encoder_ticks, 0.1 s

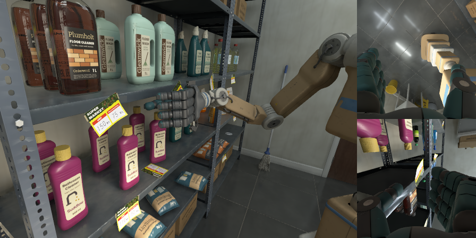R joints 11 29 105 -126 27 75, 680 -273 343, 93 36 -4, -35 93 9, 62, tips 0 -46 180, 43 43 183, 14 43 183, -14 43 183, -43 43 183. L joints 26 138 123 -36 88 -61, 281 339 556, 0 0 -100, 0 -100 0, 156, tips 0 97 180, 43 -93 183, 14 -93 183, -14 -93 183, -43 -93 183. Torso joints 661. Camera 761 304 499, -24 -92 -31, -97 24 4
2172,2382,3241,610,2355,2901,62,0,-46,180,43,43,183,14,43,183,-14,43,183,-43,43,183,2341,3618,3449,1636,3049,1352,156,0,97,180,43,-93,183,14,-93,183,-14,-93,183,-43,-93,183,661

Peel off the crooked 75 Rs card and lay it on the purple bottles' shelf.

2177,2349,3213,596,2321,2867,63,0,-45,180,43,42,183,14,42,183,-14,42,183,-43,42,183,2343,3617,3450,1636,3051,1353,156,0,97,180,43,-93,183,14,-93,183,-14,-93,183,-43,-93,183,661
